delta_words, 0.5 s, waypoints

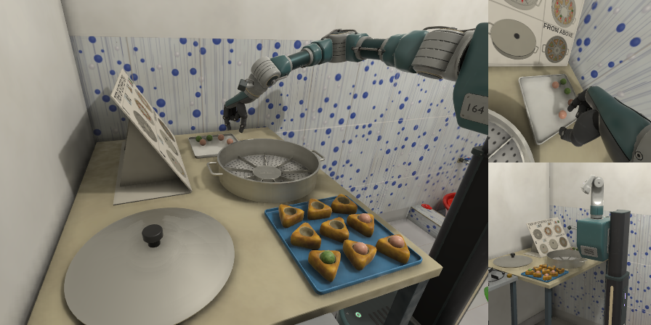R -23 313 905, 1 100 0, -83 1 55, 21, tips 15 22 125, 15 72 126, 6 44 74, -10 40 66, -22 39 59. Base. Camera 1194, 1 45 89, 100 -3 0

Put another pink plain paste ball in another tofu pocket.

R left 18 down 38 away 25 tipaway 0t500501500i499500500m500500500r500500500l500500499 B500500500
